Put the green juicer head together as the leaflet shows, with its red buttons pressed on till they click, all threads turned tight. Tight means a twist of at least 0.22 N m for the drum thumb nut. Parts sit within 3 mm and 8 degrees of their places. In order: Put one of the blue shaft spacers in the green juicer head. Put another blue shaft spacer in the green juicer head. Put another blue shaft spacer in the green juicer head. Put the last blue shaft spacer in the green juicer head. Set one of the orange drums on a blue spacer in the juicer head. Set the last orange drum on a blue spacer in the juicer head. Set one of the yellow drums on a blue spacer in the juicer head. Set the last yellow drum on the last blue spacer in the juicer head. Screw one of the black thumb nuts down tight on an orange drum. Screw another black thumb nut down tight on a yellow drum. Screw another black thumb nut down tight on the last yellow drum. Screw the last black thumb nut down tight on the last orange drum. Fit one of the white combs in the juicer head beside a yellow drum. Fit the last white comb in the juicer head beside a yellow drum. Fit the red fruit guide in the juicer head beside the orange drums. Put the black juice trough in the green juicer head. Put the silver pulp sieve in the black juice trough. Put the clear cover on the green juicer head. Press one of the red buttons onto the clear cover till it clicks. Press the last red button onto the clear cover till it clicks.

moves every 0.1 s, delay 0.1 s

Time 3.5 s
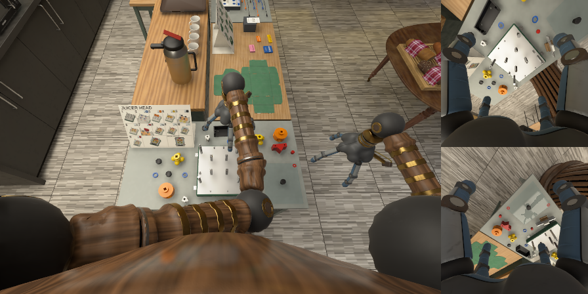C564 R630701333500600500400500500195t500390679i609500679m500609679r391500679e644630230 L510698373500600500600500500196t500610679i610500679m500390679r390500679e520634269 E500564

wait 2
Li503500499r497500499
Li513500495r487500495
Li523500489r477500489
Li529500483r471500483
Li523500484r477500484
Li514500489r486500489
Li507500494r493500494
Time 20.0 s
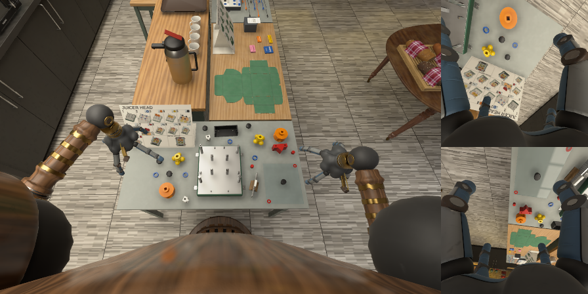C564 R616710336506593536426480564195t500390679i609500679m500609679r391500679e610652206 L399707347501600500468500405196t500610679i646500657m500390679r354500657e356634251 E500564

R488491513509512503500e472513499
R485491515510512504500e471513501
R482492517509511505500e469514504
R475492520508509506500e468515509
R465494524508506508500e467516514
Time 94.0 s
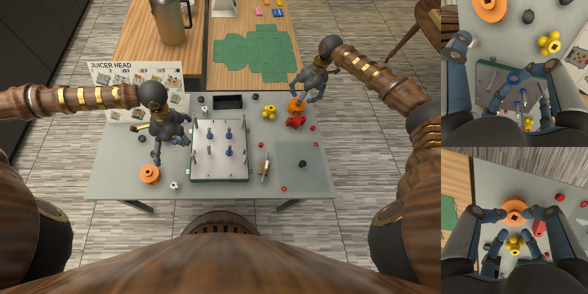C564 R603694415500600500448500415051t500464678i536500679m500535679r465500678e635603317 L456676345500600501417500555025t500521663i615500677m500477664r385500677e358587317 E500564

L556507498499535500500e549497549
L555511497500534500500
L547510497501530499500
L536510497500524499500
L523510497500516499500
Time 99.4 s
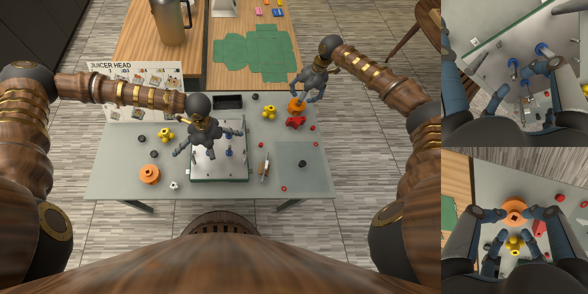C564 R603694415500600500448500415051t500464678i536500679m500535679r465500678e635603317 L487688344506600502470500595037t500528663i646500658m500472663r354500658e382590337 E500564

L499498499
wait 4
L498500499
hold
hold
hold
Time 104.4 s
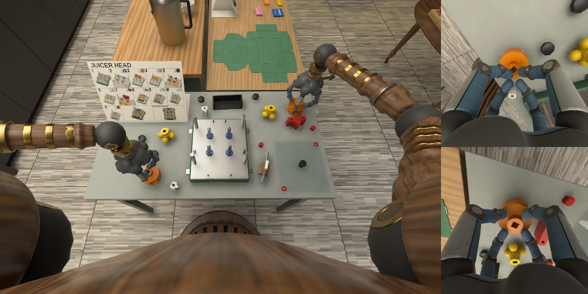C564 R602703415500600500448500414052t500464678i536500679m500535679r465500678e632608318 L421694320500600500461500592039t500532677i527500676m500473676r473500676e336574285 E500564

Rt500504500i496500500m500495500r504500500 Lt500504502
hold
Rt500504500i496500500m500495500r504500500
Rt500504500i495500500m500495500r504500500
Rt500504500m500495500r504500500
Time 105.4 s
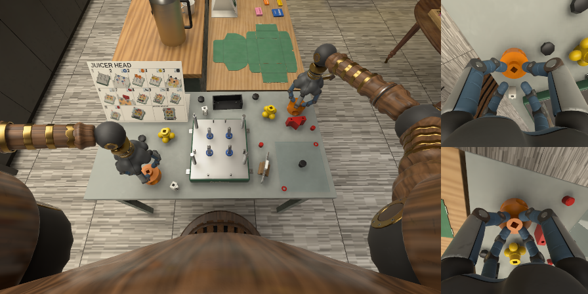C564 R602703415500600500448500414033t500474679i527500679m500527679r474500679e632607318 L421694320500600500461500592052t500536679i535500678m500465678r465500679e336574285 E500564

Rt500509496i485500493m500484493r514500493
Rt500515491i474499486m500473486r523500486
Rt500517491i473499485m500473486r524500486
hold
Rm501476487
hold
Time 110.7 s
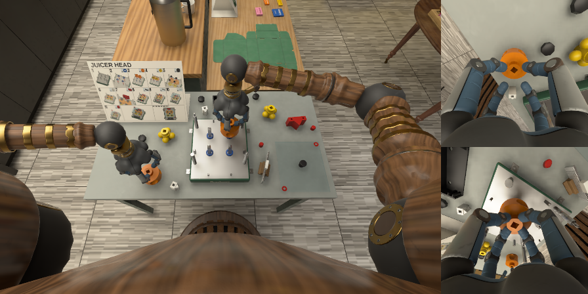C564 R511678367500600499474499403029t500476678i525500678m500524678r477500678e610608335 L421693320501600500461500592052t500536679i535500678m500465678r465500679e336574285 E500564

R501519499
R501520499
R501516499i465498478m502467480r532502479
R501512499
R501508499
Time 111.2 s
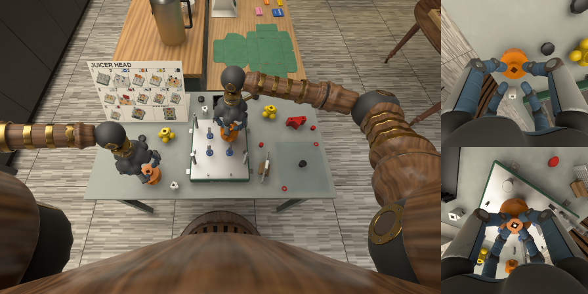C564 R511688367500600499474499403029t500476678i525500678m500524678r477500678e609612333 L421693320501600500461500592052t500536679i535500678m500465678r465500679e336574285 E500564

R501505499
R501502499
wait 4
R502499499
hold
hold
R502500500t501517490i473498484m501475486r525501485
Rt500506497i490499496m500491496r509501496
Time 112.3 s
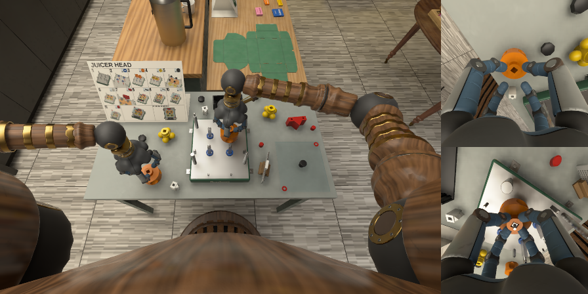C564 R511690367500600499474499403029t500476678i525500678m500524678r476500678e609613332 L421693320501600500461500592052t500536679i535500678m500465678r465500679e336574285 E500564

R502499499t500499500i501500500m500501500r499500500
R502498499t500499500i501500500r499500500
R501495499t500498500i502500500m500501500r499500500
R501490499i502500499m501501499r499500499
R501484499t500495499i505500499m500505499r495500499
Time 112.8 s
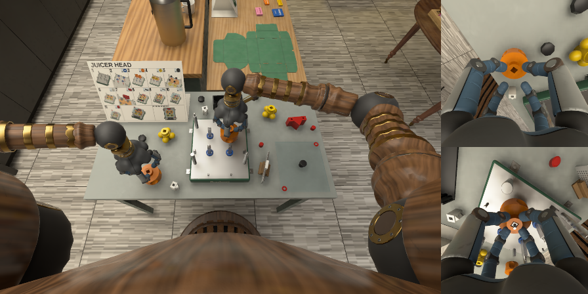C564 R511688367500600499474499403034t500473678i527500679m500527679r473500679e609612333 L421694320501600500461500592052t500536679i535500678m500465678r465500679e336574285 E500564

R501482499t500495500i505500500m500506500r494500500
R501488499
Rt500498501
hold
hold
hold
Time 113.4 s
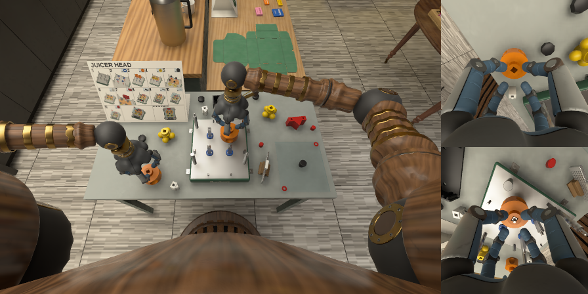C564 R511683367500600499474499403045t500468679i532500678m500533679r468500679e609610334 L421694320501600500461500592052t500536679i535500678m500465678r465500679e336574285 E500564

R505492502500501500500t500497500i504500500m500503500r497500500 L501497499500496500500
R510485505500502500500 L501494499500491500500
R519481511500503500500r497500500 L502495499500486501500
R527480517500504500500 L502498498500484501500
R537486525500506500500e521487494 L501501499500487500500
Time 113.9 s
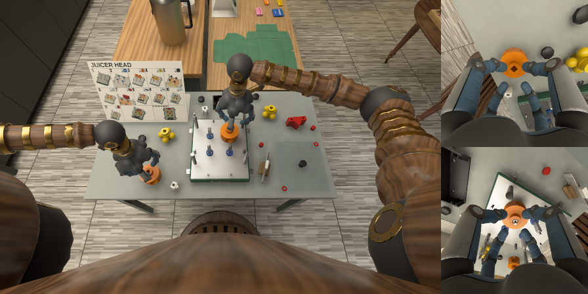C564 R518675373500600499470499405051t500465679i536500678m500535679r465500679e615606333 L421692320500600500444500583052t500536679i535500678m500465678r465500679e336577282 E500564

R544495530500508500500e522489491 L501504499500493500500
R547504531500508500500 L501503499500497501500
R547511531500507500500
R545517530501507500500 L501499499500500500500
R544521529501508500500
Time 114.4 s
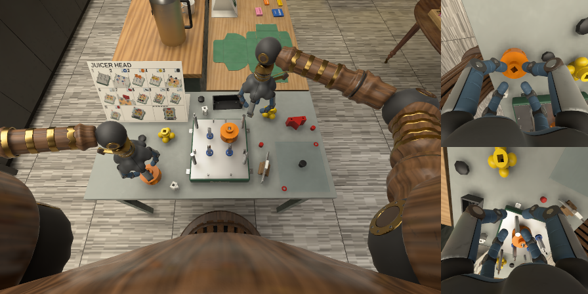C564 R545680392500600499455499411051t500465679i536500678m500535679r464500679e625604326 L421693320500600500438500579052t500536679i535500678m500465678r465500679e335579281 E500564

R542523528501508500500
R540522527501507500500e503502496
R534519522501505499500
R527516517501504499500
R517513511501503500500
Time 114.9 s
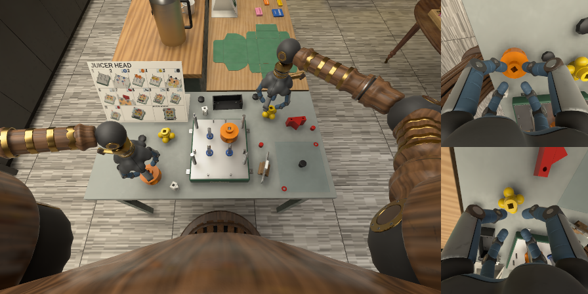C564 R564692404500600498445499416051t500465679i536500678m500535679r464500679e627606323 L421694320500600500439500579052t500536679i535500678m500465678r465500679e335579281 E500564

R510509506
R504505502
R501501499501501499500
hold
hold
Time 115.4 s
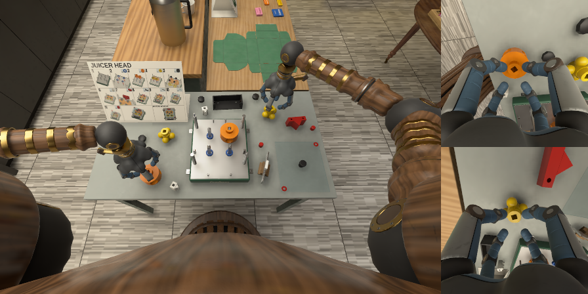C564 R565694406500600499444500417051t500465679i536500678m500535679r464500679e627607323 L421694320500600500439500579052t500536679i535500678m500465678r465500679e335579281 E500564

hold
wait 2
R499500499
hold
R500499499
hold
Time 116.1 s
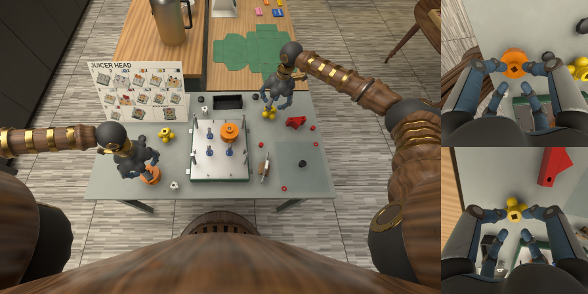C564 R565694406500600499444500417051t500465679i536500678m500535679r464500679e627607323 L421694320500600500439500579052t500536679i535500678m500465678r465500679e335579281 E500564

R501499499
L500503499
L500509499
L500515498
L500520498
L500518499
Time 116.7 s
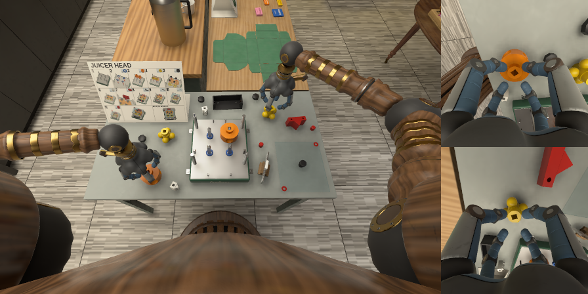C564 R565694406500600499444500417051t500465679i536500678m500535679r464500679e627607323 L421701320500600499439500579052t500536679i535500678m500465678r465500679e336584281 E500564

L500512499
L500505499
hold
hold
hold
Lt500495500i496500500m500504500r504500500
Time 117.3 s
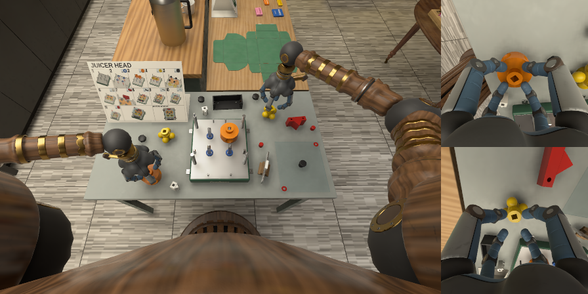C564 R565694406500600499444500417051t500465679i536500678m500535679r464500679e627607323 L421704320500600500439500579052t500536679i535500678m500465678r465500679e337586281 E500564

hold
Lt500495500i496500500r505500500
Lt500495500i496500500m500504500r505500500
Lt500495500i496500500m500504500r505500500
Lt500495500i496500500m500504500r505500500
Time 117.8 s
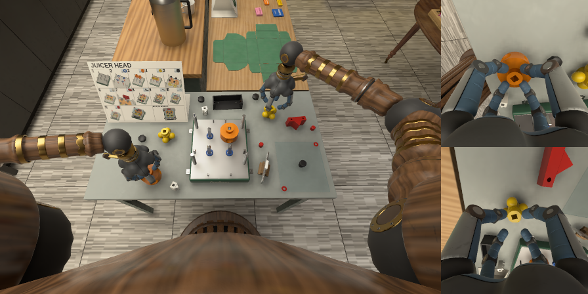C564 R565694406500600499444500417051t500465679i536500678m500535679r464500679e627607323 L421704320500600500439500579037t500527679i529500679m500471679r472500679e337586281 E500564

Lt500495500i495500500m500504500r505500500
Lt500497500i495500500m500504500r505500500
Lt500501500i495500500m500504500r500500499
Lt500498499i499500499m500501499r502500499
Lt500488494i487500493m500514493r515500492
Lt500479489i475500485m500525485r528500484
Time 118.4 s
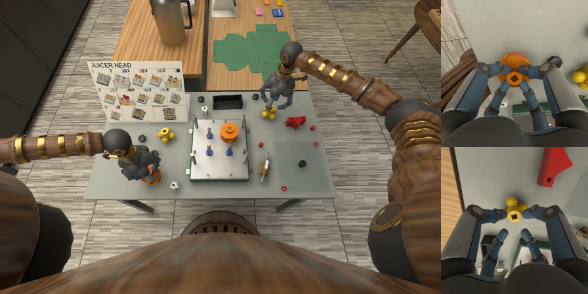C564 R565694406500600499444500417051t500465679i536500678m500535679r464500679e627607323 L421704320500600500439500579030t500524679i525500678m500474678r475500678e337586281 E500564

Lt500481490i476500486r527500485
Lt500483491r525501486
Lm500524487
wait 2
L501493499
L501486499
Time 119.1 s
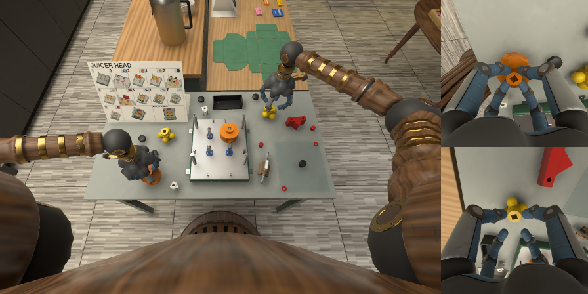C564 R565694406500600499444500417051t500465679i536500678m500535679r464500679e627607323 L421703320500600500439500579029t500523678i524500678m500474678r476499678e337585281 E500564

L500477499
L502469500e496482501
L509467505500502500500t500481489i474500484m499527484r528501484e500484510
L519469512500504500500t500478487i470500481m499530481r531501481
L531474521500507500500t500476485i467500479m499533479r534501478
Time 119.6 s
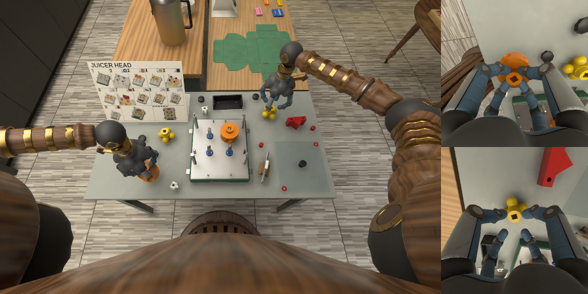C564 R565693406500600500444500417051t500465679i536500678m500535679r464500679e627607323 L425687323500600500441500581029t500523678i524500678m500474678r476499678e336577285 E500564

L541480528500508500500
L544483530500509500500
L544483529500509500500t500477486
L544482529500509500500
L544483529500509500500
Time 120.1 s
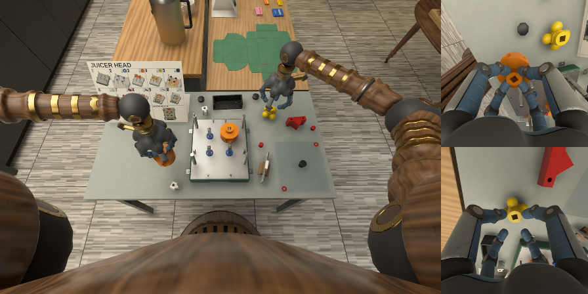C564 R565694405500600499444500417051t500465679i536500678m500535679r464500679e627607323 L448677339500600499455500590029t500523678i524500678m500474678r476499678e352576313 E500564

L544483530501509499500
L543483530501509499500
L543483530501509500500
L543484529501509500500
L541486528501508500500e539494530
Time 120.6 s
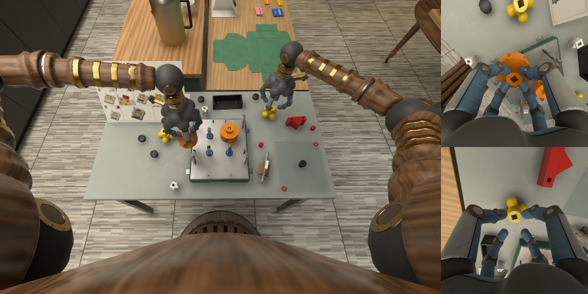C564 R565694405500600499444500417051t500465679i536500678m500535679r464500679e627607322 L472669356499600500472500596029t500523678i524500678m500474678r476500678e373574335 E500564

L538489526500508499500e536495525
L531496521500507499500e531500519
L522503515501505499500
L511507507
L503508501
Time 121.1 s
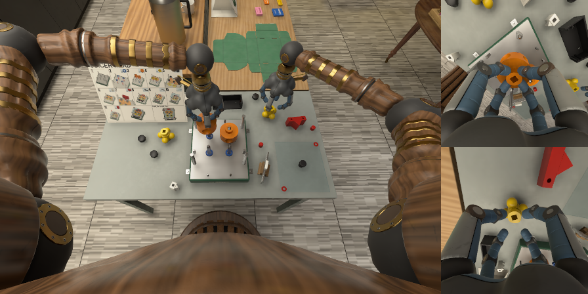C564 R565694405500600499444500417051t500465679i536500678m500535679r464500679e626607322 L487667366500600499482501598029t500523678i524500678m500474678r476500678e388574344 E500564

L499505499501500500500
hold
hold
hold
hold
hold
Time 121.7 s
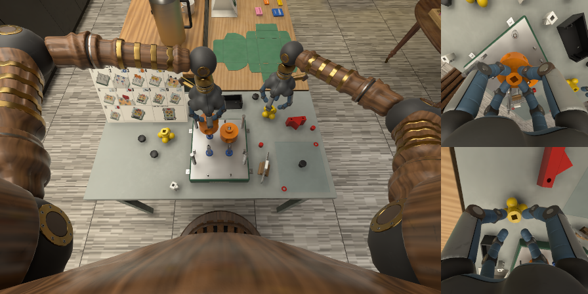C564 R565694405500600499444500417051t500465679i536500678m500535679r464500679e627607322 L487670367500600500482500598029t500523678i524500678m500474678r476500678e388575344 E500564

L498498499
hold
L499499499
Li468500480m499533479r534502479
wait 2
L499501498
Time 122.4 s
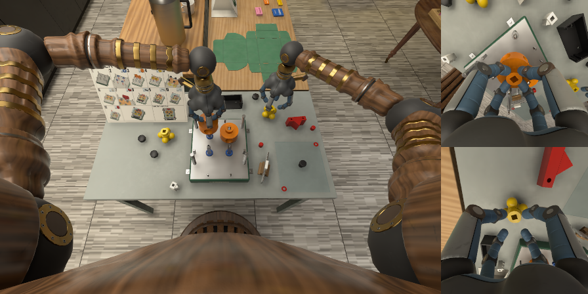C564 R565694405500600499444500417051t500465679i536500678m500535679r464500679e627607322 L487669367500600500482500598029t500523678i524500678m500475678r476500678e388575344 E500564

L499503498
L499506499
L499508499
L500509498
L500509498
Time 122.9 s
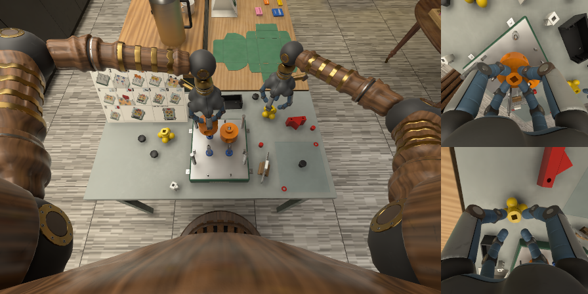C564 R565694405500600499444500417051t500465679i536500678m500535679r464500679e627607322 L486673367500600500482500598029t500523678i524500678m500475678r476500678e388577344 E500564

L500509499
L499509499
L499513499
L499516499e503508500
L499519499e504510500
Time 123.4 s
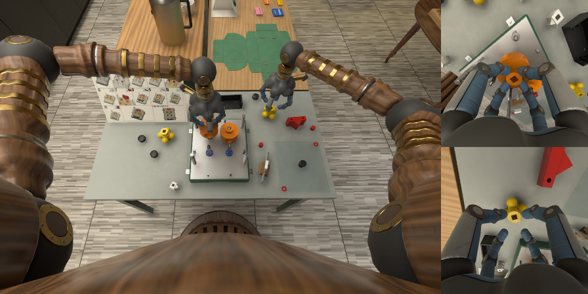C564 R565694405500600500444500417051t500465679i536500678m500535679r464500679e627607322 L487681367500600500482500598029t500523678i524500678m499475678r476500678e389581343 E500564

L499519499e504512499
L499516499e503510499
L499512499e502508499
L499508498e503506500
L499505499
